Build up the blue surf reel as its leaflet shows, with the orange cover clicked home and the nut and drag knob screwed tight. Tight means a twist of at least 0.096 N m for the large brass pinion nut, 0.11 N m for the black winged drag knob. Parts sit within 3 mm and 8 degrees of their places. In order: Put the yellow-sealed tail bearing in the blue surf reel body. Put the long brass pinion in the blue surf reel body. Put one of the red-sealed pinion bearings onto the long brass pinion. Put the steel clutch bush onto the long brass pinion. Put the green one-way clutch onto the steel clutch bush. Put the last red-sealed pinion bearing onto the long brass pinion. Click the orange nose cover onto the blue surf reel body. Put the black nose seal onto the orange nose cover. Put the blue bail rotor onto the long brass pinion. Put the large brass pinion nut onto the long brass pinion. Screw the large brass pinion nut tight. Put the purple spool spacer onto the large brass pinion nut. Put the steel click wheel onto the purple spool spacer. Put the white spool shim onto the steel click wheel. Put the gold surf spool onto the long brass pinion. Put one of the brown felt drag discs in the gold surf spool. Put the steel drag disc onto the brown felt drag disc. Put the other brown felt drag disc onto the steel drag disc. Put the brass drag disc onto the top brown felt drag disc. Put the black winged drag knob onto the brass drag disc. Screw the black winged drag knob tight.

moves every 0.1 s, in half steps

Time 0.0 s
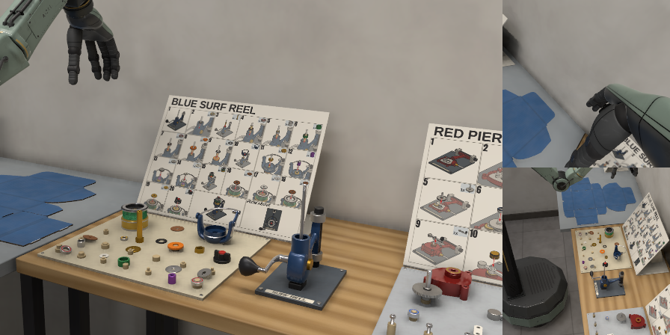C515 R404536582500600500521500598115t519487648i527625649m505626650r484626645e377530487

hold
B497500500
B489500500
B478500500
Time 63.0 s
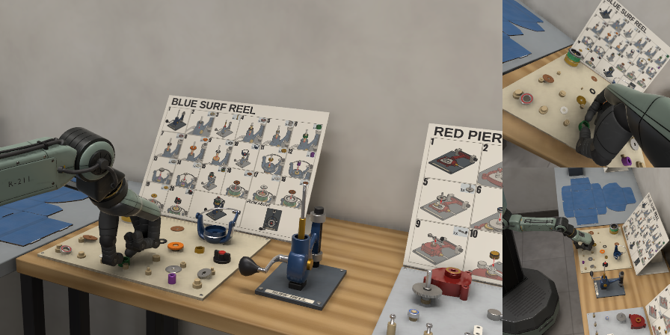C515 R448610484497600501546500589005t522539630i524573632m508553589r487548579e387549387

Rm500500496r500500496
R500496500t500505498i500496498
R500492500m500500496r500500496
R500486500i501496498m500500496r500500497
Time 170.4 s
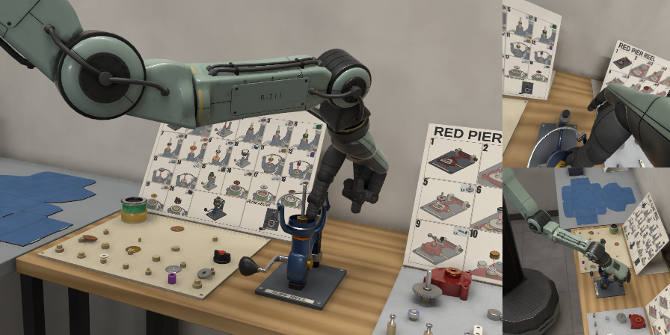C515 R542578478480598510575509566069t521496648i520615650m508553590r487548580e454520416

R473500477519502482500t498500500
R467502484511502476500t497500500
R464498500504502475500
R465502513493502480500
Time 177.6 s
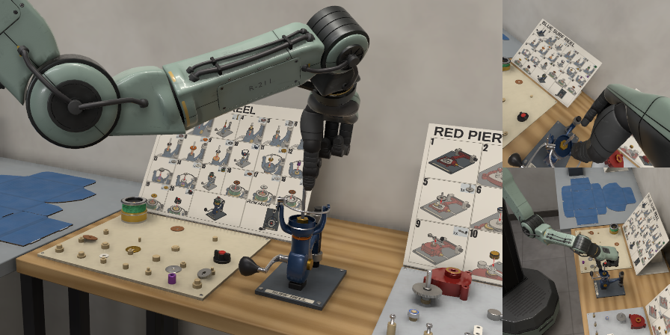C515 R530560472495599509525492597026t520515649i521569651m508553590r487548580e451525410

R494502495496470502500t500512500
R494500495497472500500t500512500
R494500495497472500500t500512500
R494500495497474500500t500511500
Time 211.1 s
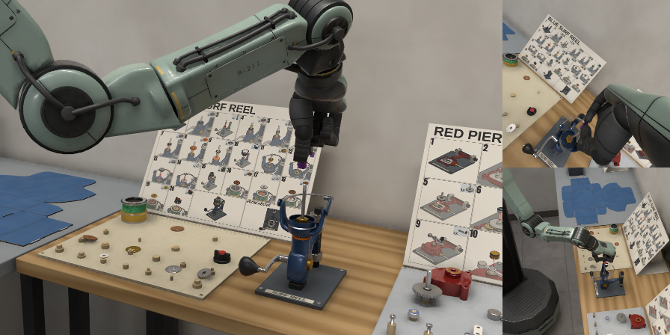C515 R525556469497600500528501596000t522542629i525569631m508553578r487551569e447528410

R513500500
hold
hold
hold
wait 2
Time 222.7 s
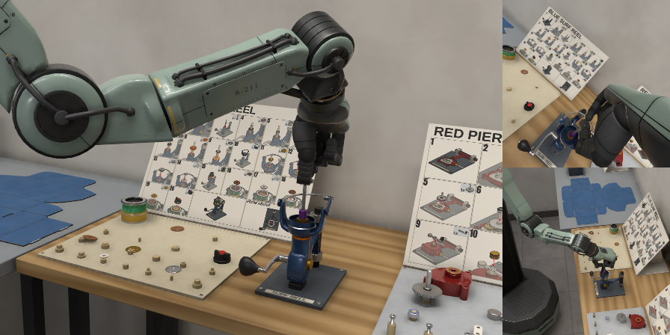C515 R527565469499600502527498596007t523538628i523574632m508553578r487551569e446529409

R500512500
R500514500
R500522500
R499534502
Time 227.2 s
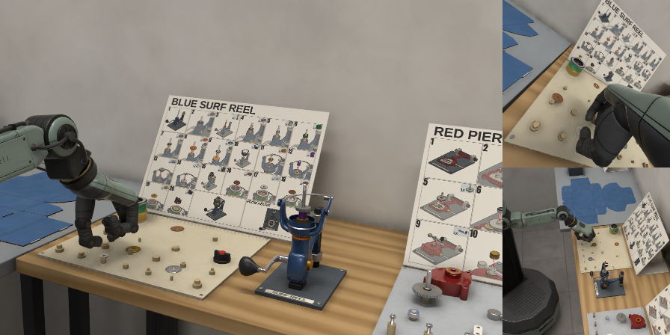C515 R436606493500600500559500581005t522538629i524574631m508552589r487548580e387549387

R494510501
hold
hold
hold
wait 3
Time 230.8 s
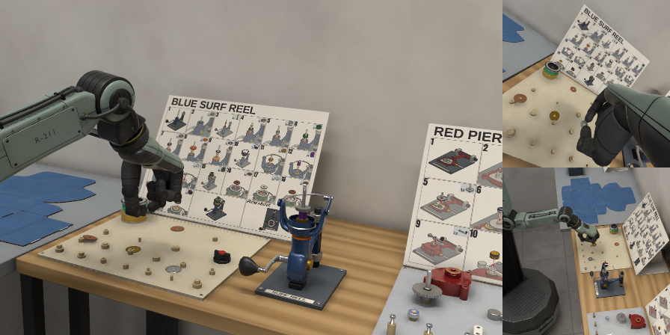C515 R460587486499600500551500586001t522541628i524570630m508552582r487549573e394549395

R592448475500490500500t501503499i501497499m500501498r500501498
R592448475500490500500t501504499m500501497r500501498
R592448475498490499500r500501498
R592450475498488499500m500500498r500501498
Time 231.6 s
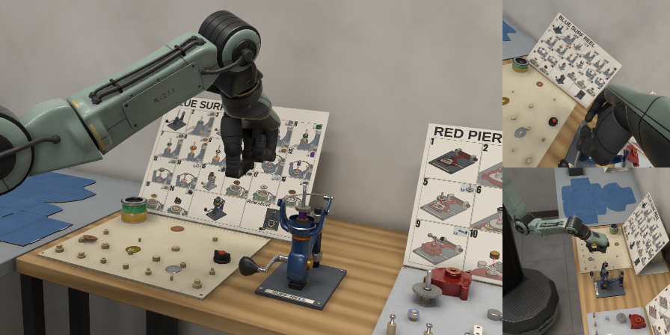C515 R502564475500600500535500594002t523541629i524570631m508553579r487551570e426540408

R596466473500490500500
R595478475498492499500
R580490478498494499500
R559496485501494498500
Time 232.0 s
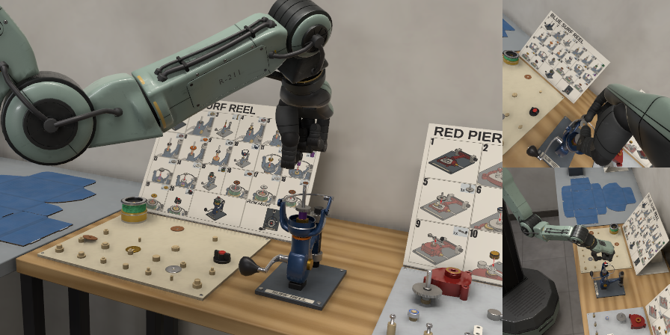C515 R521559471499600500529500596002t523541629i524570631m508553579r487551570e444530410

R536498490
R516498495
R506500499498500499500t500503499
Rt500502499i501497499m500500501r500499501
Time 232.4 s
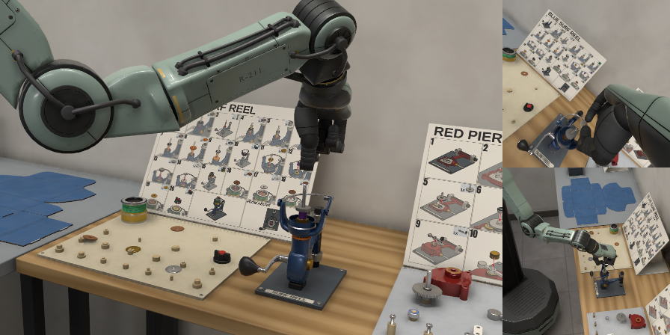C515 R528559469499600500527500596002t523541629i524570631m508553579r487551570e448527410

R500500500m500500502r500499502
hold
Ri500498499m500500502r500499502
R500500500
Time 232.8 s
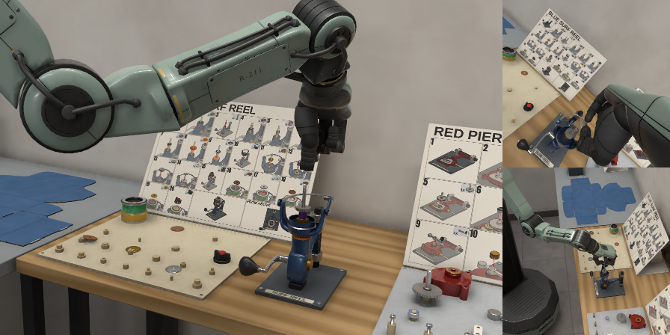C515 R528559469500600500527500596002t522541629i525570631m508553580r487550571e448527410

hold
hold
R500512500
R500524500
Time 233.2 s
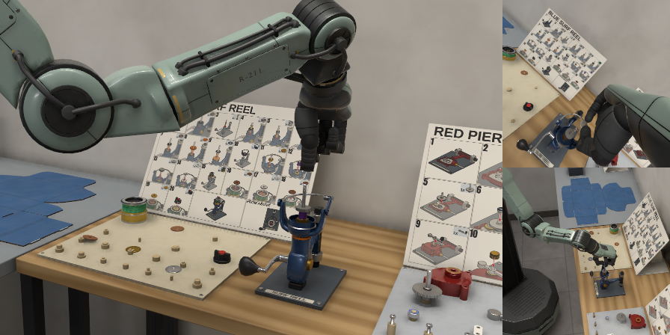C515 R528560469500600500527500596002t522541629i524570631m508553581r487549572e447527410

R500528500
R500524500
R500518500
R500516500
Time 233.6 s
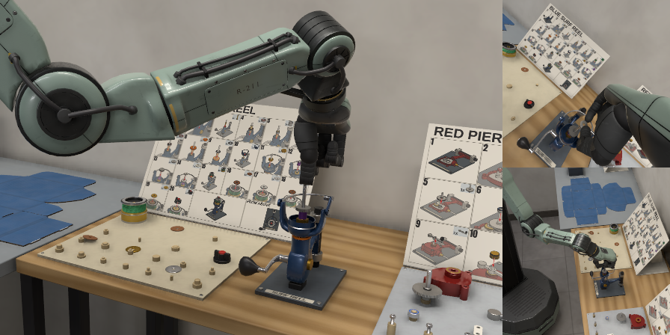C515 R528565469500600500527500596002t522541629i524570631m508553581r487549572e447528410

R500518500
R500522500
R500530500
R500534500
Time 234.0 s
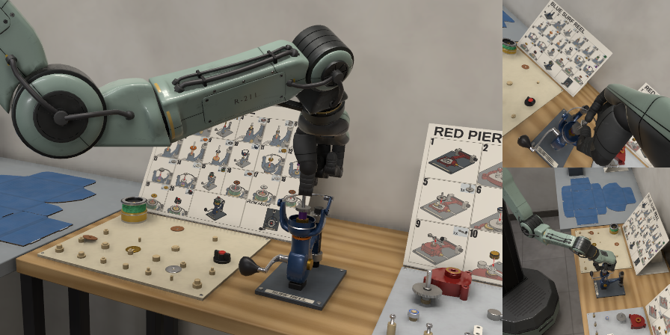C515 R528571469500600500527500596001t522541629i524570631m508553581r487549572e446529410

R500528500
R500518500
R500508500
hold
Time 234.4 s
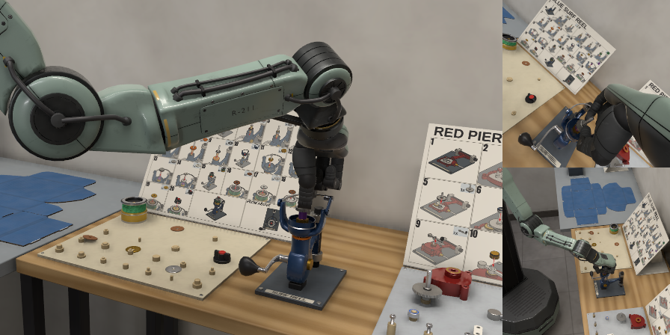C515 R528575469500600500527500596001t522541629i524570631m508553581r487549572e445529409

hold
Rt500501500
Rt500500499i500499500
Rt500499500i500501500
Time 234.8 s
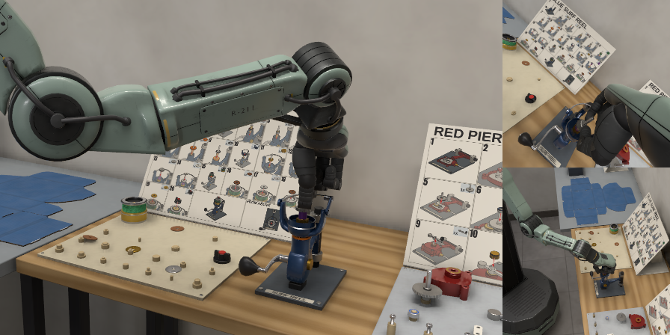C515 R528575469500600500527500596001t522541629i524570631m508553581r487549572e445530409

hold
Rt500498500i500502500
Rt500497500i499504500m500500502r500499502
Rt500498500m500499505r500499505
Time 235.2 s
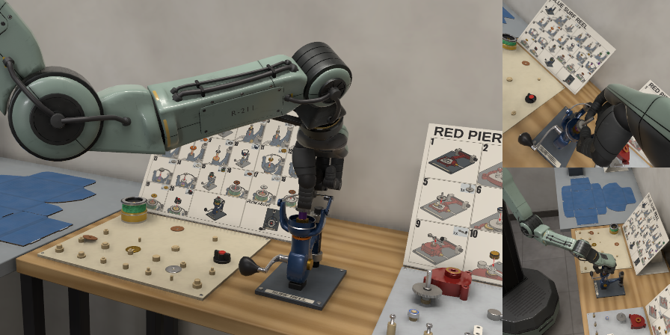C515 R528575469500600500527500596004t522539629i524572631m508553582r487549573e445530409

Rm500499506r500499506
R500492500m500499504
R500476500m500500503
R494452505m500500502r500500501
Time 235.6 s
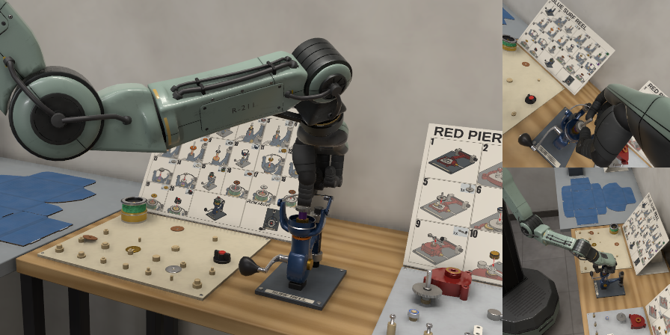C515 R528573469500600500527500596006t522538629i524575631m508552587r487548579e445529409

R486432512
R467440530t500497500i500503500r500500501
R443470552t500493500i499507500m500501501
R426502567499498502500t500490500i499510500
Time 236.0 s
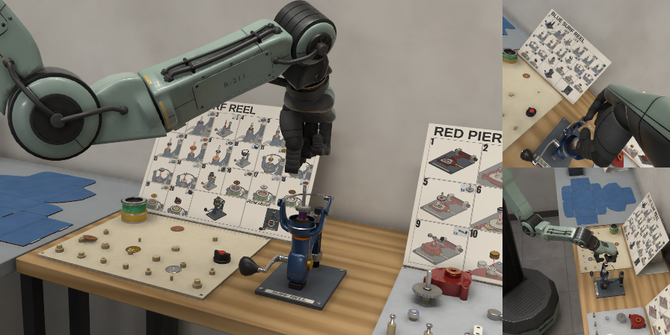C515 R521561475500600500527500596010t522535629i523578631m508552589r487548580e442531412

R422518569t500490500i499511500
R423524567t499489503i498511502
R425528566t497489509i497510508
R425530566502498501500t496489514i497510513
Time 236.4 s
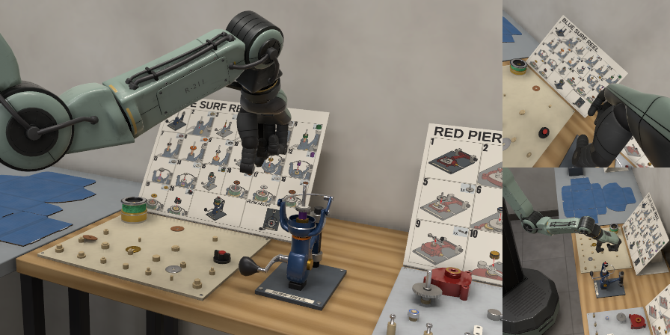C515 R503566490500600499526501596031t521522632i521592634m508553590r487548580e431536416

R425530566t498489515i498508514
R426528567t500493510
R425530566i500502504
R425530566501498498500
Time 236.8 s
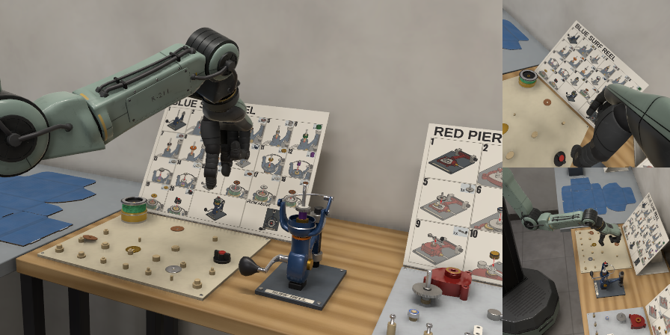C515 R486573505500600499526501597046t519511647i519600648m508553590r487548580e422538419

R425530566
R426528564
R425528566
R425530566502498501500
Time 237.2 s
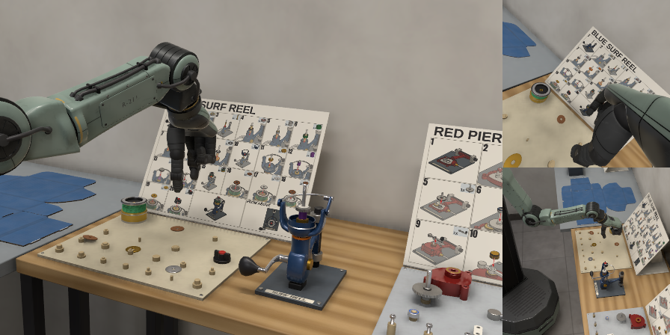C515 R469579520500600499525501597046t520511647i519601648m508553590r487548580e415540423

R425530566
R426530564
R426528564
R429528564
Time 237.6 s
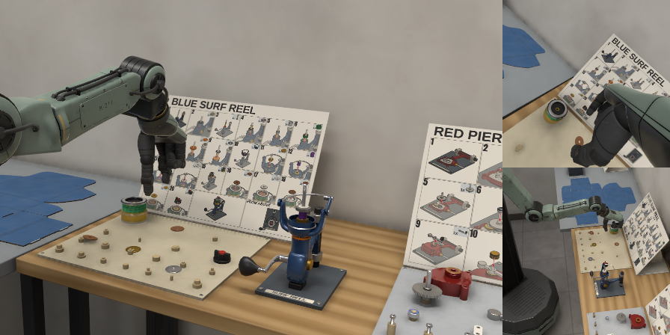C515 R452586534500600499524501597046t520511647i519601648m508553590r487548580e409539429

R433530562
R446530547503498500500
R467526530
R485520513
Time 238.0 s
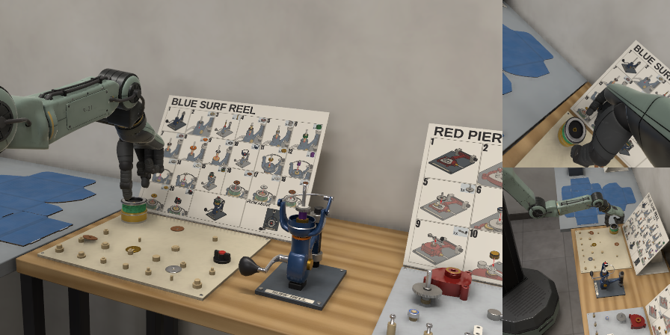C515 R440593545500600500523500597046t520511647i519601648m508553590r487548580e406537434

hold
R500502500500500500500
hold
hold
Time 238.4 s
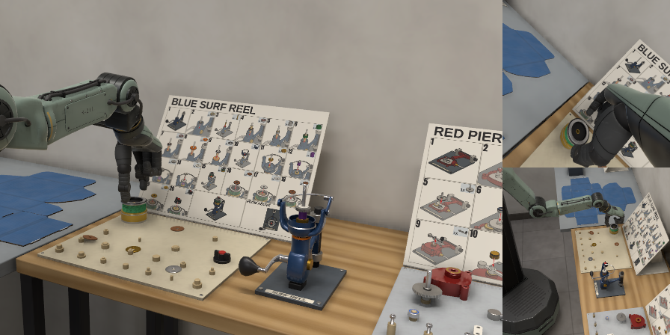C515 R439594545500600500523500597046t520511647i519601648m508553590r487548580e406537435

hold
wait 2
R501510498
R501524498
R500534500
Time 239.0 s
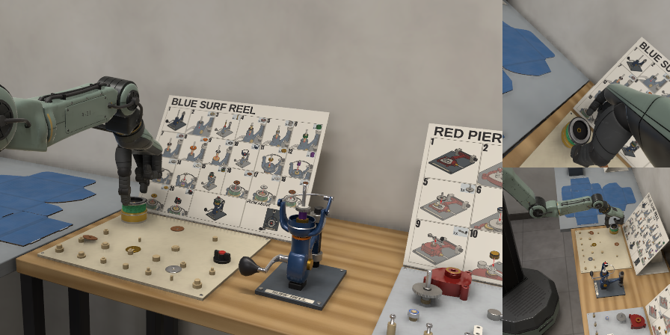C515 R440597545500600500523500597046t520511647i519601648m508553590r487548580e406537435

R500536500
R498528499
R500518500
R500510500
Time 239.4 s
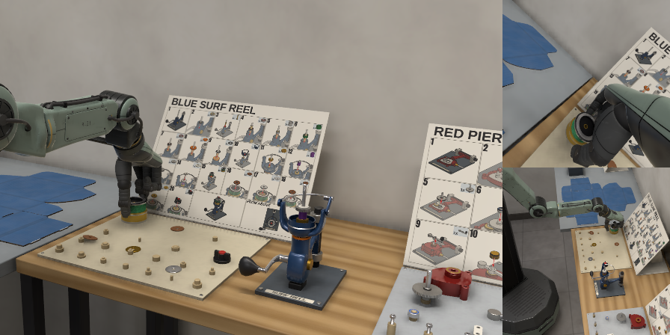C515 R440603545500600500523500597046t520511647i519601648m508553590r487548580e406536435

hold
hold
Rt500501499i500498497
Rt500504493i501495491
Rt500505492
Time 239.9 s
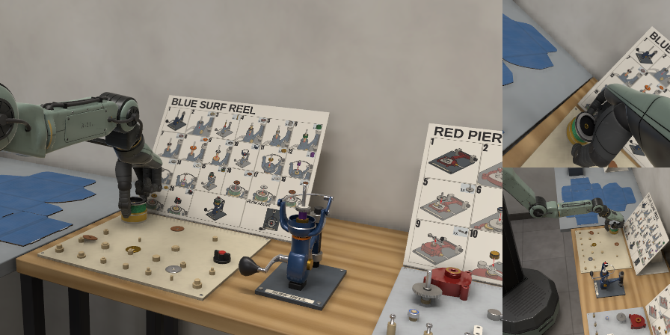C515 R440604545500600500523500597043t520513646i519597645m508553590r487548580e406536435

Ri501496492
Rt501504492i501496492
Rt502505490i502495492
Rt502505490i502496494
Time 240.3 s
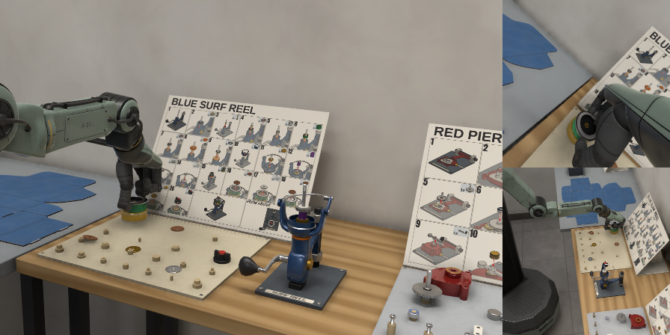C515 R440604545500600500523500597034t521520633i521592632m508553590r487548580e406536435

Rt499501501i500499501
Rt499502505i500496503m500500498r500501498
Rt499505505i500493502m500499496r500500496
R500498500
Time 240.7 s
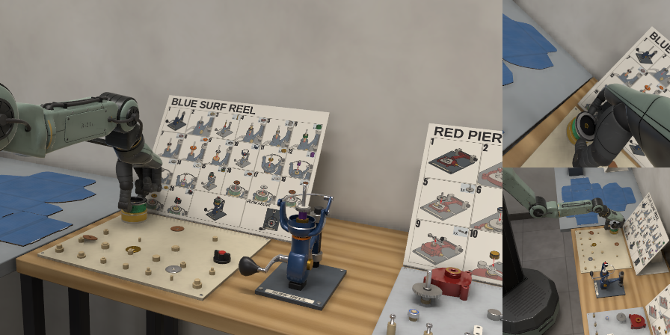C515 R440604545500600500523500597033t520519636i521591635m508552587r487549577e406536435

R500496500t501508498i501493497m500500496r500500496
R500492500m500500496r500500497
R500486500m500500496r500500497
R500480500t500507498i501494498m500500496r500501497
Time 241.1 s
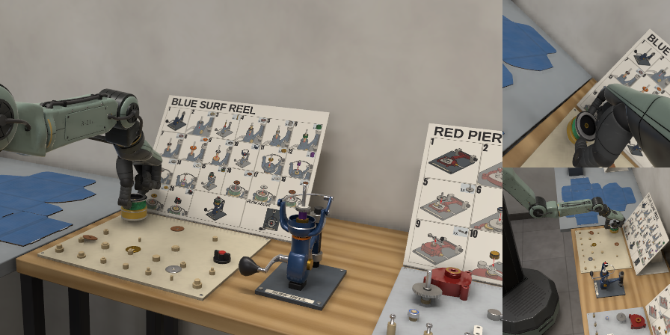C515 R440601545500600500523500597033t521520636i521591634m508552582r487548573e406537435

R500474500
R500472500m500500496r500501497
R500476500
R500482500m500501497r500501497
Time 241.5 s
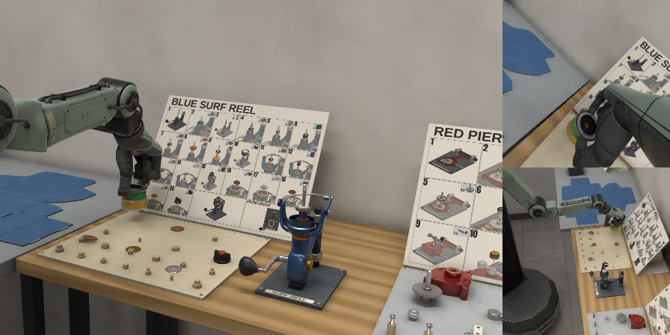C515 R440596545500600500523500597033t520520635i521591633m508552578r487550570e406537435

hold
R500496500
Rm500501499r500501499
hold
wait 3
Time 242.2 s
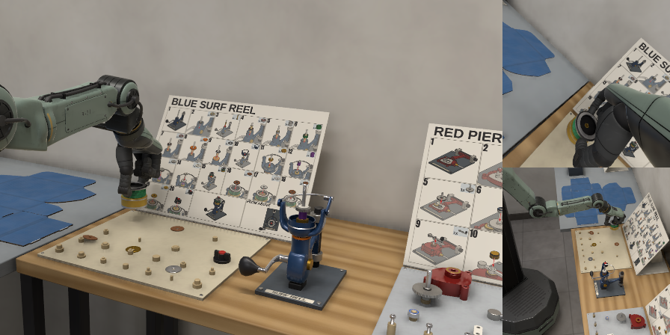C515 R440595545500600500523500597034t520520635i521591633m508554576r487551568e406537435

R510490490
R521478479500498500500
R540466465500496500500
R554456453500496500500
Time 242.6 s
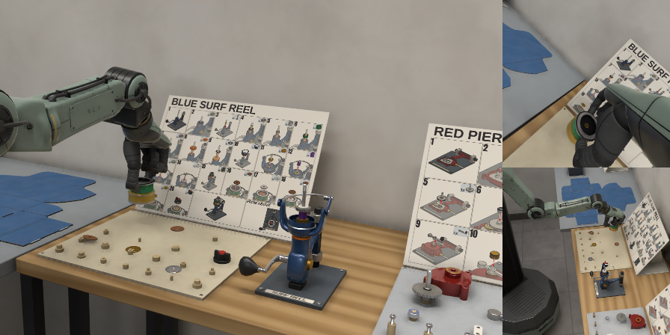C515 R446590539500600500521500598034t520520635i522591633m508554576r487551568e407538432

R563450445499494502500
R567452438499494502500
R571456436500494500500
R571460436499494502500
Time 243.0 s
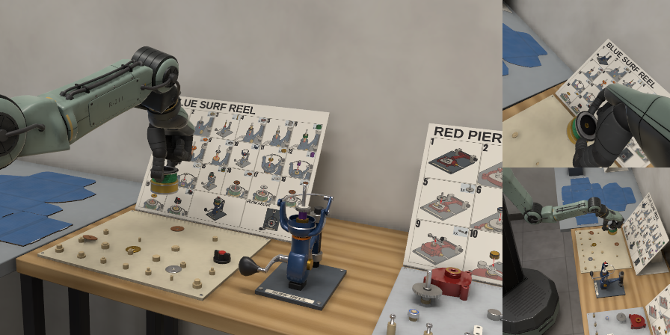C515 R461580526500600501517499599034t520520635i522591633m508554576r487551568e412539426

R574460436497494500500
R574462436497494500500
R574462436497494500500
R574462436498494499500
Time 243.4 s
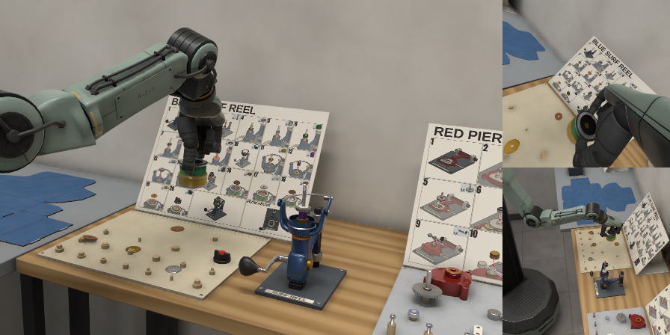C515 R478571512500600500512500599034t520520635i522591633m508554576r487551568e420538423

R574460436500494500500
R574460436499494502500
R574462436497494500500t502507499
R573462435497494500500
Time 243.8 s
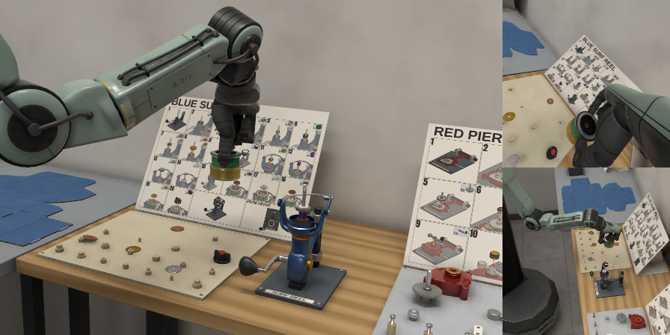C515 R494563498500600500508500600034t521520635i522591633m508554576r487551568e430535420

R571462436499494502500
R573462438500494500500
R573466435498492499500
R574470433497492500500
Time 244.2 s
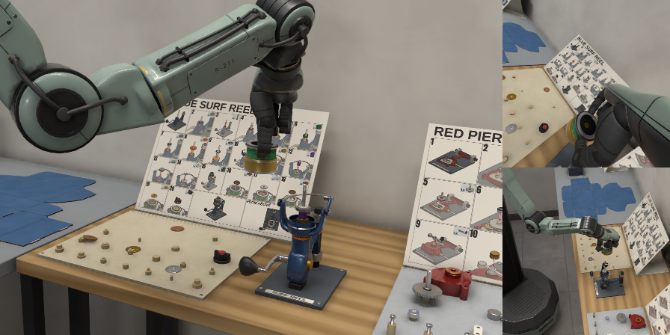C515 R510555483500600500502500600034t522520635i522591633m508554576r487551568e442529417

R575482434499494502500
R571494436500496500500
R557504448498496499500
R541508463498496499500
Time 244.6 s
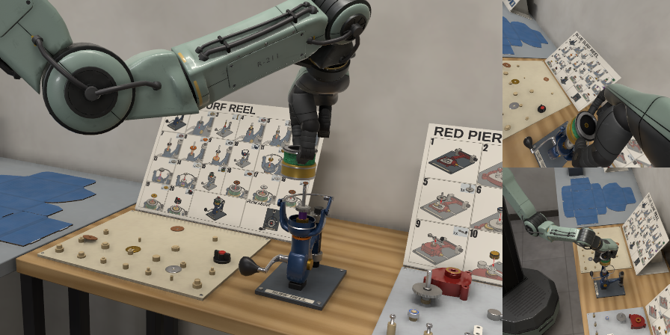C515 R525554471499600499498500600034t522520635i522591633m508554576r487551568e453522413

R522508481
R506508495
R500504500
hold
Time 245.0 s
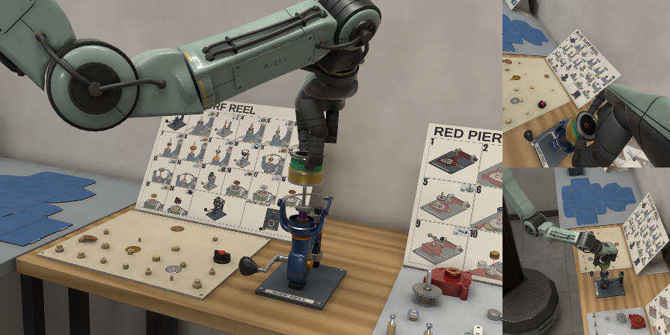C515 R527556469500600499497501600034t522520635i522591633m508554576r487551568e455521412

hold
hold
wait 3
R500512500
R500522500
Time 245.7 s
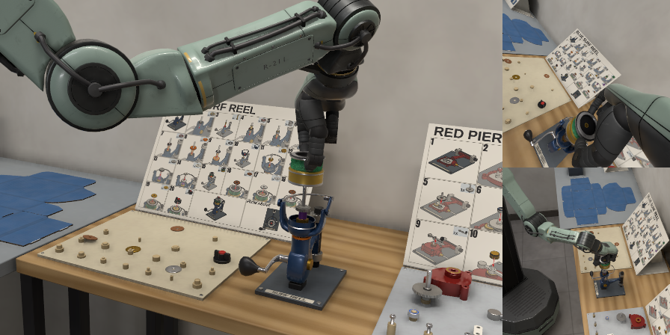C515 R527557469500600499497501600034t522520635i522591633m508554576r487551568e454521412

R498524499
R498522499500500497500
R500518500
R499514502
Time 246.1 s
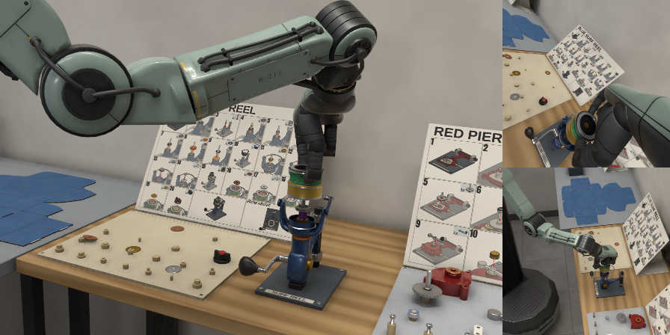C515 R527562469501600499498501600034t522520635i522591633m508554576r487551568e453523412

R500516500
R500522500
R500530500t499507499
R500534500
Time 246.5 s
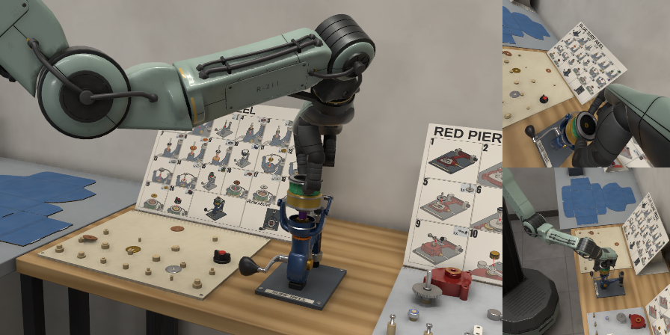C515 R527566469501600499498501600034t522520635i522591633m508554576r487551568e452523411

R500526500
R500516500
R500508500
hold
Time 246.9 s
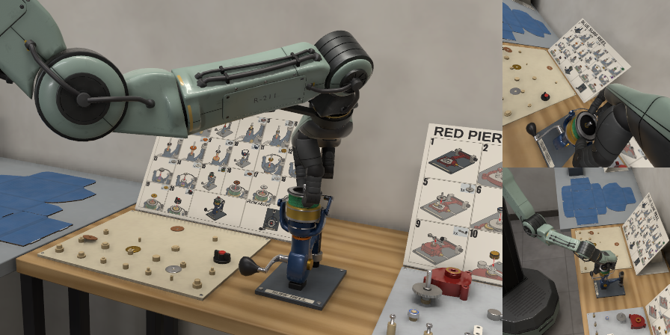C515 R527571469501600499497501600034t521520635i522591633m508554576r487551568e452524411

hold
Rt500505499i500495498
R500498500t500502500i500498500
R500496500t500500501i500500501
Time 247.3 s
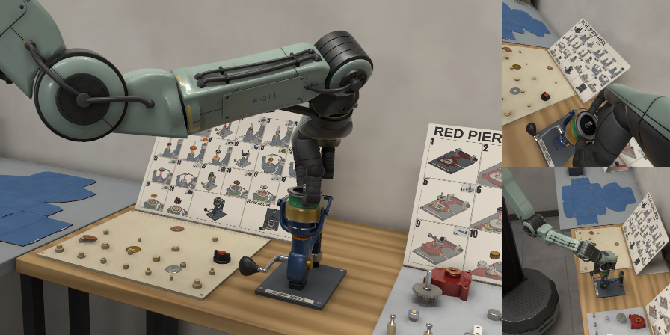C515 R527571469501600499497501600034t521519635i521591633m508554576r487551568e452524411

R500492500t500499502i500501502
R500490500t500499502i500501502
R500488500t499499503i500501503
R500490500t498497506i499503506
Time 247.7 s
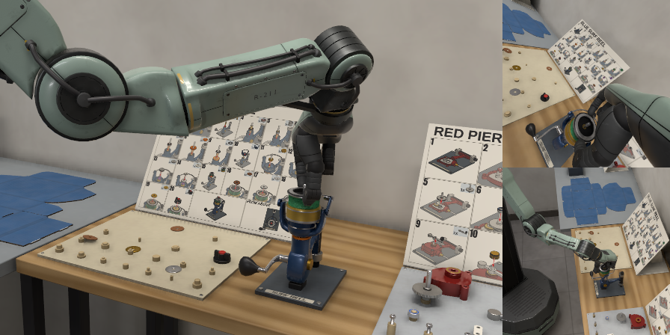C515 R527569469501600499498501600037t520517638i521593636m508554576r487551568e452524411

R500488500t499497507i499505509m500499504r500499503
R500478500t500498504i499504507m500500507r500498507
R496464502i499502504m500500507r500497508
R482450517m500500507r500498508
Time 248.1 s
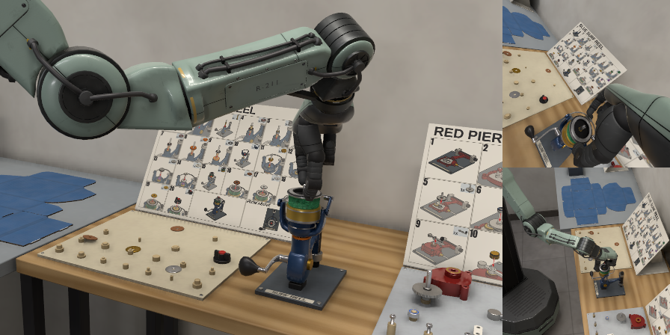C515 R526564470501600499498501600042t520515644i520598645m508554582r487549574e452523411

R465448536500502503500t500501498i500499497m500499507r500499506
R447476555500504503500t501505490i501495491
R436510570500506500500t502509485i502492485
R432536572500506500500t502510488i502491489
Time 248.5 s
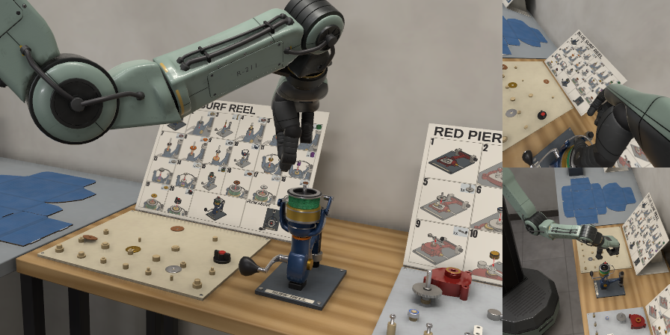C515 R516559481501600499501501600033t521520635i521592636m508553589r487548580e446527416

R435550569502504501500t501510493i502491494
R439556564502504501500t500509498i501491499
R440558562500504500500t500498499i500500499r500500499
R439558564500504500500t500493501i500499500r500501500
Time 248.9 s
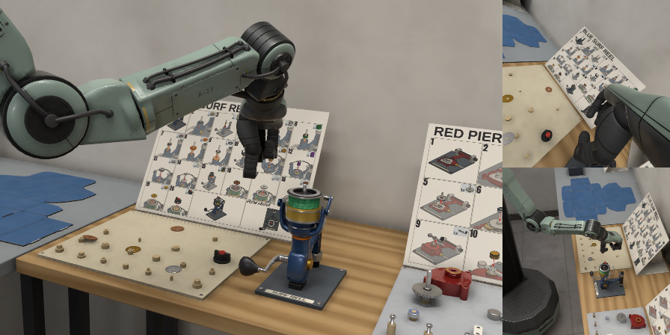C515 R501571496500600499504501600018t522530628i523582630m508553589r487548579e435532420

R437558565503506500500t500495500i500498500
R440558565503506500500t500503500r500500501
R440558562
R439558564501504498500t500505500
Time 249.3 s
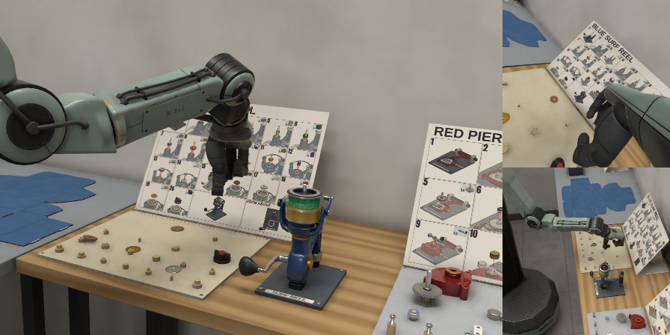C515 R488584510500600499507501600020t522528629i523581630m508553589r487549580e427535423

R439558564503506500500t501504500
R439558564503506500500t501502500
R440558565i500497499m500500499r500500499
R444556560501504498500i500499500m500500501
